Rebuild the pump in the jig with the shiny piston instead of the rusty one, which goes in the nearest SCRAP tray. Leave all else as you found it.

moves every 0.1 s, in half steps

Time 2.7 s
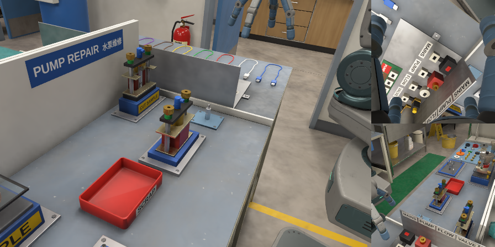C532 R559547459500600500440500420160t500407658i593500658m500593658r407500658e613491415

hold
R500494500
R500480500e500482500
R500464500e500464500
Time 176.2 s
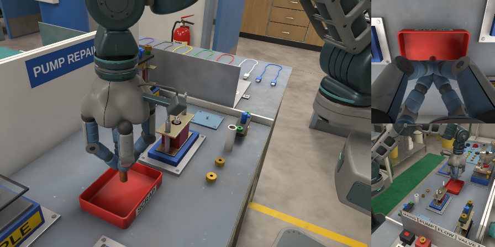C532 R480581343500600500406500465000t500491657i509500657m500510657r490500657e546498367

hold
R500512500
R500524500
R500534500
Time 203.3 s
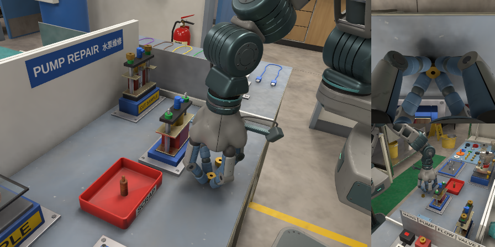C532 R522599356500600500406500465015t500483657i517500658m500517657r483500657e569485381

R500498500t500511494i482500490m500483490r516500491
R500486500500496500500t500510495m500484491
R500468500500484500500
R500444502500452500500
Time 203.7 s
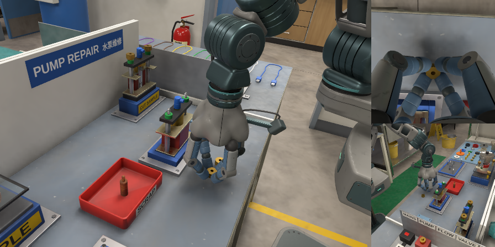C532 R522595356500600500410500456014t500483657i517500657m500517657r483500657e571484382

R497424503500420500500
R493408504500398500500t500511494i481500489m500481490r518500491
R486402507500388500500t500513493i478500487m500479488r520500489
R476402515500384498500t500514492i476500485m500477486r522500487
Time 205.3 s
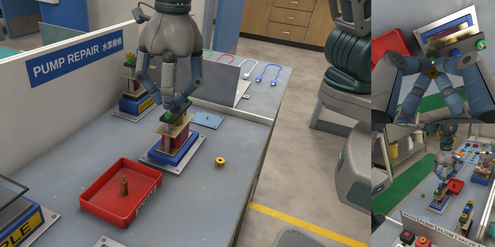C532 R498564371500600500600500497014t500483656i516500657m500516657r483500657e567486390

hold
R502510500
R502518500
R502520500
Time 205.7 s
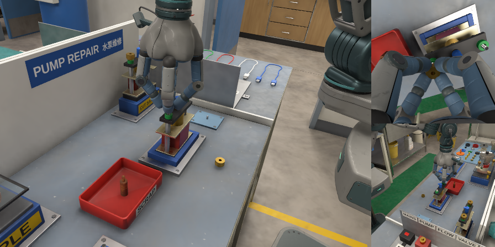C532 R498567371500600500600500497014t500483656i516500657m500516657r483500657e567486390

R500516500
hold
hold
hold
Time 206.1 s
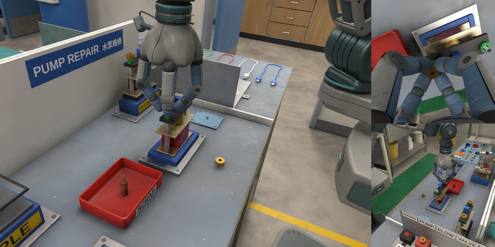C532 R499568371500600500600500497014t500484656i516500657m500516657r483500657e566487390

R500500500500548500500
R500502500500594500500
R498500500500614500500e499500498
R498500500500616500500
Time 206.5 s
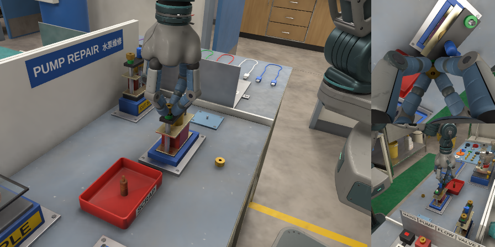C532 R499568371500600500578500437014t500484656i516500657m500516657r483500657e566486390

R498500500500616500500
R500500500500616500500
R500502500500616500500
R500500500500616500500
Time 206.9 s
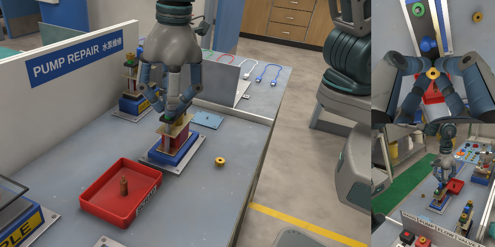C532 R499568371499600500504500400014t500484656i516500657m500516657r483500657e566485389

R500500500500616500500
R498502500500616500500
R500500500500616500500
R500500502500616500500e498500500
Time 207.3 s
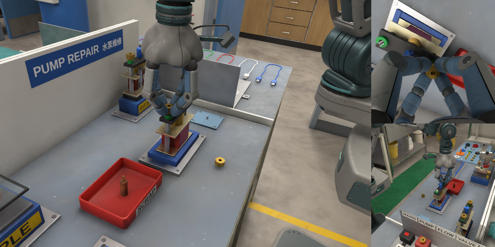C532 R498568371499600500428500431014t500483657i516500657m500516657r483500657e566484387

R500502502500614500500
R500500502500616500500
R500500500498616500500
R500500500498616500500
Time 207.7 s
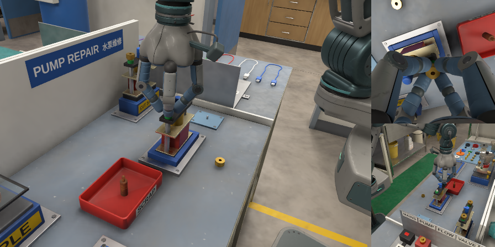C532 R498568371500600500400500508014t500483657i516500657m500516657r483500657e566484387

R500500500500616500500
R500500500500616500500
R500500500500614500500
R500502500500614500500
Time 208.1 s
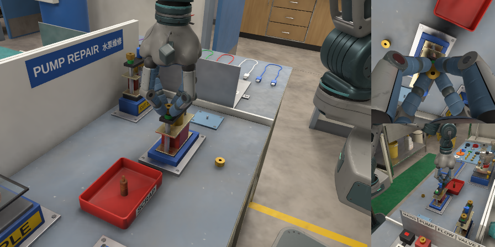C532 R498568371500600500440500580014t500483657i516500657m500516657r483500657e566482385

R500500500500616500500
R500500500500616500500
R500500500500616500500
R500500500500616500500e500500494
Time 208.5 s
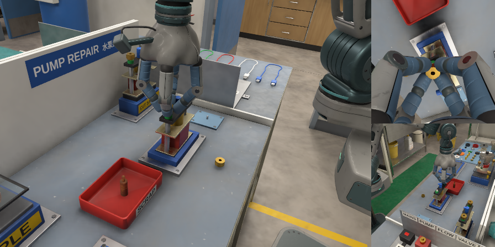C532 R498568371500600500520500598014t500484656i516500657m500516657r483500657e566482383

R500500500500616500500
R500500500500608500500
R500500500500568500500
R500500500500526500500
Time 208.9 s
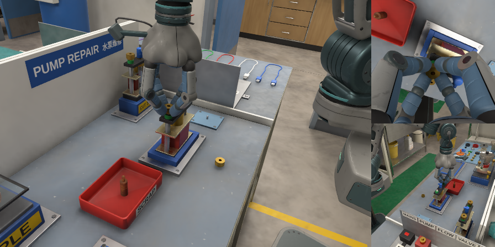C532 R498568371500600500573500568014t500484657i516500657m500516657r483500657e567481381

hold
hold
R500500500500498500500t500510495i482500490m500483491r517500491
R500498500500494500500t500503498i494500497m500494497r506500497
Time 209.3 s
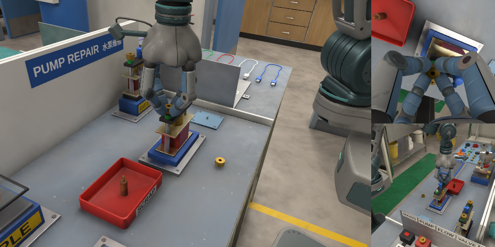C532 R498568371500600500573500568014t500483657i516500657m500517657r483500657e567481381

R500492500500484500500t500499500i501500500m500501500r499500500
R500486500500470500500t500497500i503500500m500503500r497500500
R500486500500436500500t500496500i504500500m500504500r496500500
R502494500500402500500
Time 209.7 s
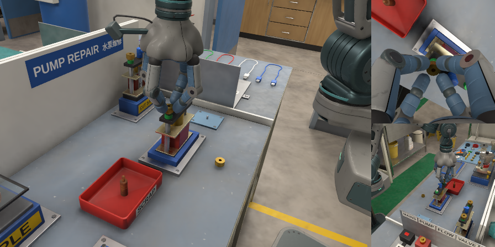C532 R498566371500600500545500589022t500479657i520500657m500521657r479500657e567481382

R500500500500384500500i503500500m500503500
R500500500500380500500t500498500i502500500r498500500
R500500500500380500500i502500500
R500500500500380500500m500501500
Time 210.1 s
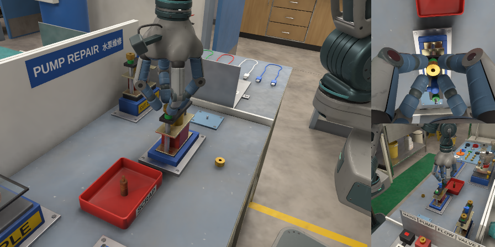C532 R498566371500600500461500592027t500477657i523500657m500523657r477500657e567482384

R500500500500380500500t500499501
R500500500500380500500
R500500500500378500500
R500500500500380500500
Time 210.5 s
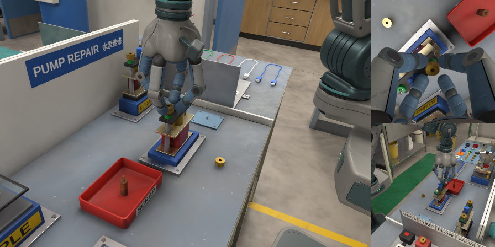C532 R498566371499600500404499528028t500476658i523500658m500523657r477500657e567483385

R502500500500380498500
R500500500500380498500
R500500502500380500500
R500500500500380500500
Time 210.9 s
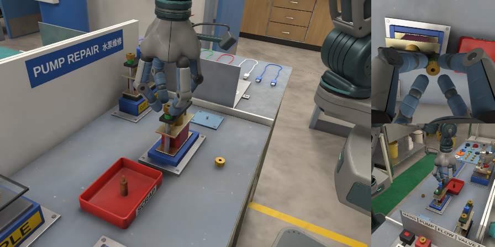C532 R498566371500600500417500444028t500476658i523500658m500523657r477500657e567484387

R500498500500380500500
R500500500500380500500
R500500502500380500500
R500500500500380500500
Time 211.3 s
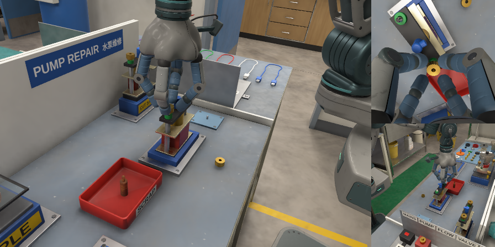C532 R498566371500600500491500400028t500476658i523500658m500523657r477500657e567485388

R500500498500380500500e500510510
R502500499500380500500
R501500502500380500500
R500500500500380500500
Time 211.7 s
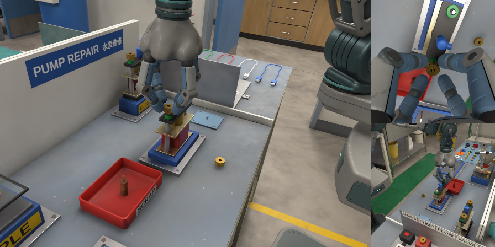C532 R498566371500600500571500429028t500476658i523500658m500523657r477500657e567486390

R498502500500380500500
R500504500500386500500
R500508500500416500500
R500510500500452500500
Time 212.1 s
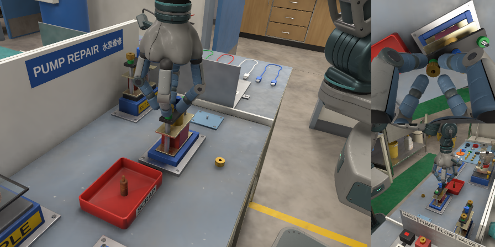C532 R498568371500600500600500492028t500476658i523500658m500523657r477500657e566487390

R500506500500480500500
hold
hold
Rt500506500i495500500m500495500r504500500
R500500500500504500500
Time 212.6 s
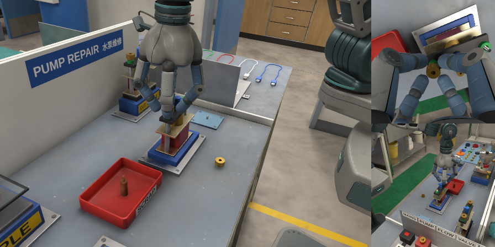C532 R498568371500600500600500497026t500477658i522500658m500522657r478500657e566487390

Rt500506500i495500500r504500500
R502500500500506500500t500506500i495500500m500495500r504500500
R502500500500514500500t500501499i495500500m500499500r504500500
R500500500500528500500t500502499i498500500r501500500
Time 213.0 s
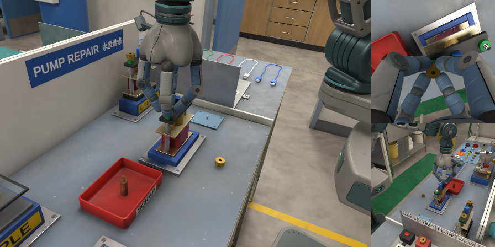C532 R498568371500600500600500491017t500482659i518500658m500519658r481500658e566487390

R500502500500564500500t500509496i490500495m500490495r509500496
R500502500500600500500t500514493i481500489m500481490r517500490
R502500500500618500500t500518491i475500485m500475486r523500486
R502500499500622500500t500517491m500476486
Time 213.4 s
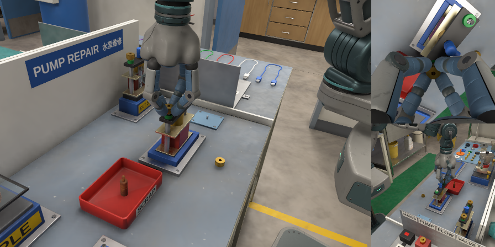C532 R498568371500600500575500434014t500484657i516500657m500517657r483500657e566486390

R500500500500624500500i477500486
R500500500500624500500t500516491
R500498500500622500500
R500498498500622500500e500500500
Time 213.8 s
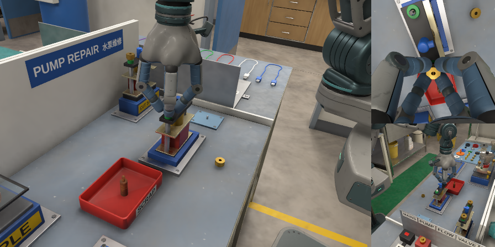C532 R498568371500600500495500400014t500484657i516500657m500517657r483500657e566485389

R500500500500622500500
R500498500500622500500
R500498500500624500500
R500500500500624500500
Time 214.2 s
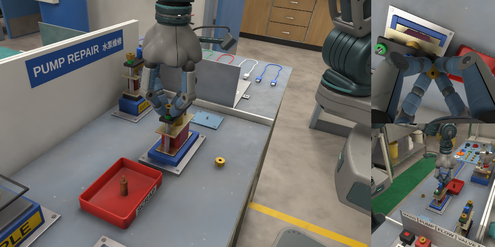C532 R499568371500600500419500442014t500484657i516500657m500517657r483500657e566484388

R500500500500622500500
R498498500500622500500
R500498500500624500500
R500500500500624500500
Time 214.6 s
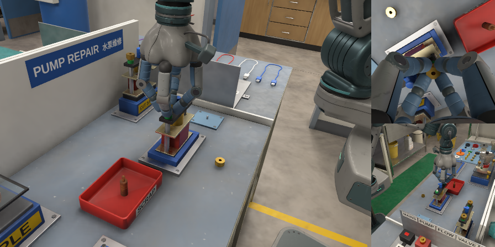C532 R498569371500600500404500527014t500484657i516500657m500517657r483500657e566483386

R500500500500622500500
R500498500500622500500
R500498502500622500500
R500500502500622500500
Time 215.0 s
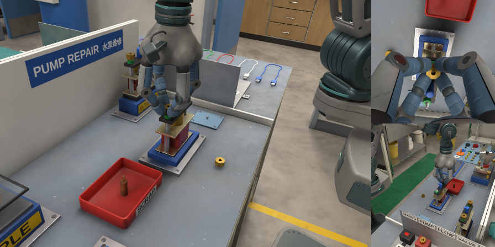C532 R498569371500600500461500592014t500484657i516500657m500517657r483500657e566482384

R502500500500624500500e501498496
R502498500500624500500
R502498500500622500500
R500500500500614500500
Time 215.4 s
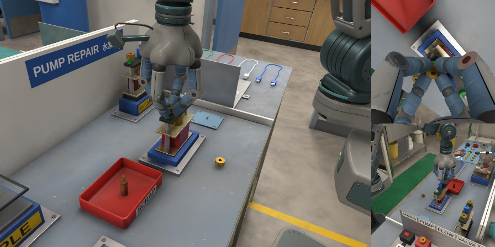C532 R498569371500600500548500588014t500484657i516500657m500517657r483500657e566482382

R500498500500574500500
hold
hold
hold
hold
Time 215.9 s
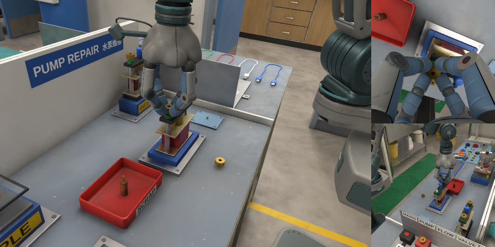C532 R498569371500600500574500568014t500484657i516500657m500517657r483500657e566481381

hold
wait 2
R502496500500498500500t500508497i488500494m500488494r511500495
R502494500500494500500t500499500i499500500m500499500r499500500
R502490500500486500500t500498500i502500500m500502500r498500500
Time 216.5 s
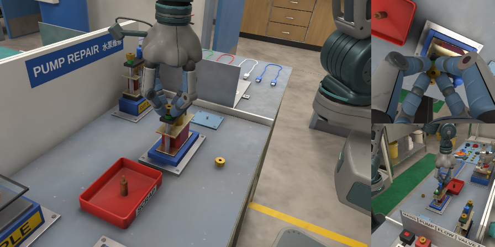C532 R498568371500600500571500570017t500482658i518500658m500518658r482500657e567481381

R500484500500472500500t500496499i504500499m500504499r496500499
R500488500500436500500t500494499i506500499m500506499r494500499
R500496500500402500500m500504500r496500501
R500500500500384500500i503500500r498500501
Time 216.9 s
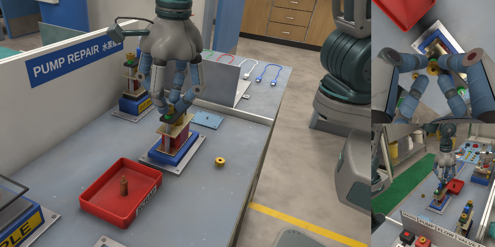C532 R498566371500600500526500597027t500477657i523500657m500523657r477500657e567481382

R500500500500380500500
R500500500500380500500
R500500500500380500500
R502500500500380500500
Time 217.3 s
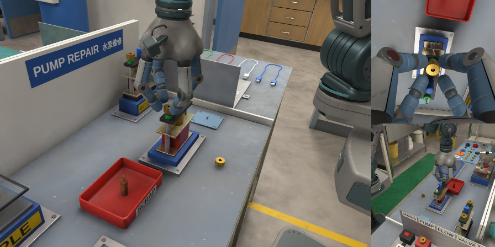C532 R498566371500600500442500581028t500476657i524500657m500524657r477500657e567482384

R502500500500380500500
R500500502500380500500
R498500500500378500500
R500500500500380500500
